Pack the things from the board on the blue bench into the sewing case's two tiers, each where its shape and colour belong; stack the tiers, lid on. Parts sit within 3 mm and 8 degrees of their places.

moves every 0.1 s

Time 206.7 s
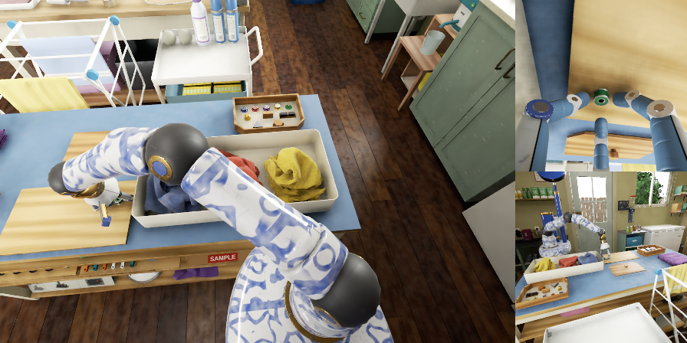C557 R391673345488594532402483513034t500475647i522513646m478513646e469575312

R500502500
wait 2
Rt500503500i498499500m502498500
Rt500508500i493496500m507496500
Rt500502500i499499500m501499500
Rt500504499i494497498m506497498
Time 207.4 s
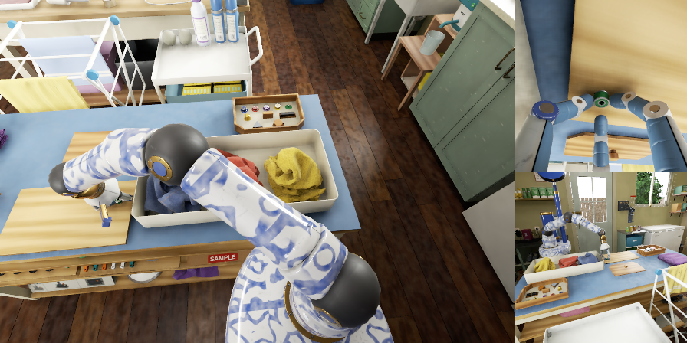C557 R391674344488594532402483513025t500480646i518511646m482510646e469576312

Rt500507497i490494496m510494496
Rt500506498i492495497m508495497
Rt500505498m505497498
Rt500505498m502499499
Rt500506498i495494497
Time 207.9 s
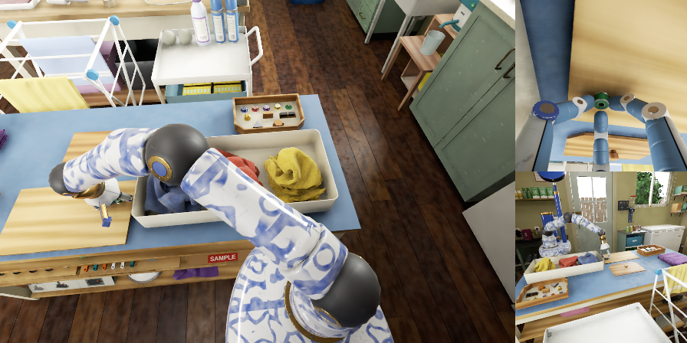C557 R391674344488594532402483513015t500482646i514510645m490505643e469576312

hold
Ri495493497m501499500
R500497500e502500503
R500487500m502499500
R500474500t500506497i494492497m501500499
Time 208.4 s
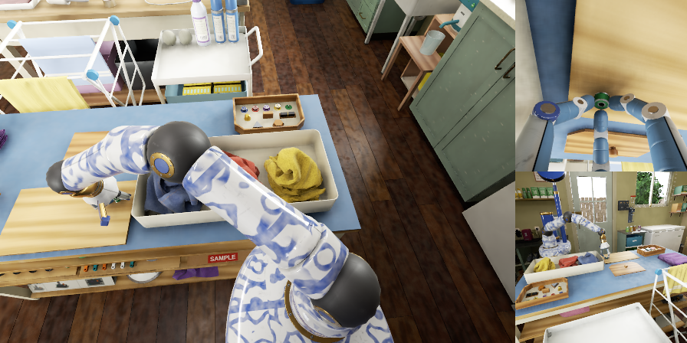C557 R391670344488594532402483513014t500483646i515510645m492505643e470575312

R500458500m501500499
R502447501500501500500t500507497i494492496
R507441505500503500500i493491495m501499499
R516443511500505499500
R528454521500507499500t500507497
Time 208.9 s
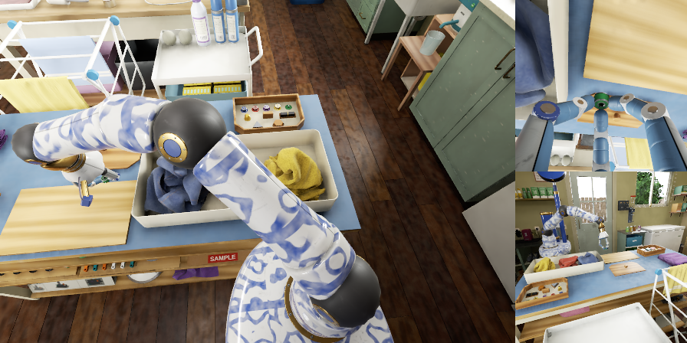C557 R394646347489594532403483517013t500483646i514510645m493504642e477562311

R539467529500507499500
R547481535500508500500
R550490537500509500500e533481512
R551496538500510499500
R550499538500510499500
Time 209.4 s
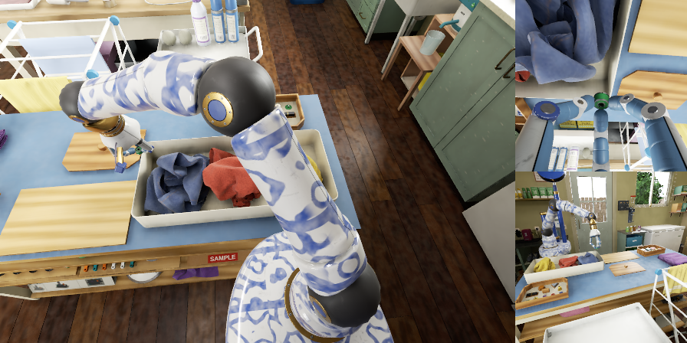C557 R417636364494594534406483531013t500483646i514510645m493504641e493551315

R551500538499510499500
R551500538499510499500
R551500538500511499500i494490496
R550500537500511499500
R551499538500511499500
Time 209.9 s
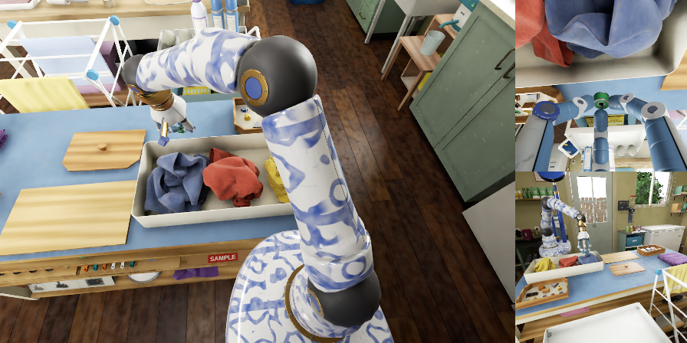C557 R447636385502594533414484549013t500483646i515509646m493504641e505547319

R551500538500511499500
R551500538500511499500
R551500538500511500500
R551500538500512500500e520506514
R550500537500512499500
